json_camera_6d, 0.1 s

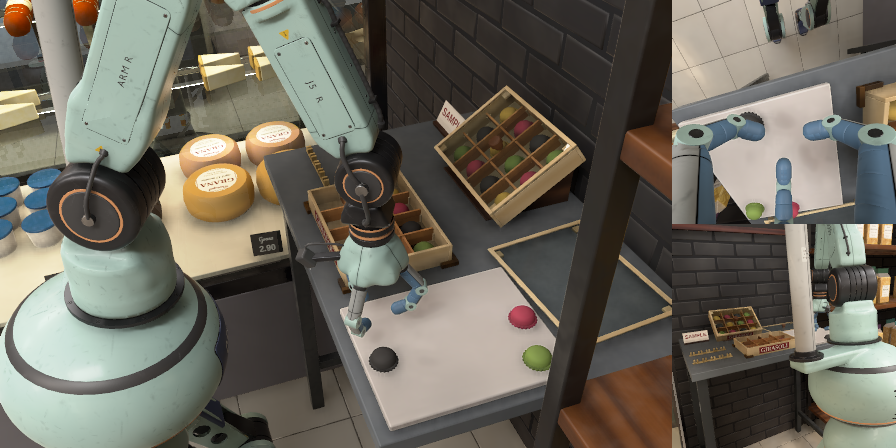R 57 129 946, 7 78 62, 48 -57 67, 45, tips 0 -31 132, 27 15 132, -26 15 133. Base. Camera 732, -7 -79 -61
{"arm": {"position": [0.057, 0.129, 0.946], "rotation": [-0.874, -0.254, 0.413, 0.480, -0.571, 0.665], "gripper": 0.045, "thumb": [0.000, -0.031, 0.132], "index": [0.027, 0.015, 0.132], "middle": [-0.026, 0.015, 0.133]}, "base": [0.000, 0.000, 0.000]}

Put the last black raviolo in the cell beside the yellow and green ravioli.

{"arm": {"position": [0.063, 0.160, 0.920], "rotation": [-0.874, -0.250, 0.416, 0.481, -0.565, 0.671], "gripper": 0.045, "thumb": [0.000, -0.031, 0.132], "index": [0.026, 0.014, 0.132], "middle": [-0.026, 0.014, 0.132]}, "base": [0.000, 0.000, 0.000]}
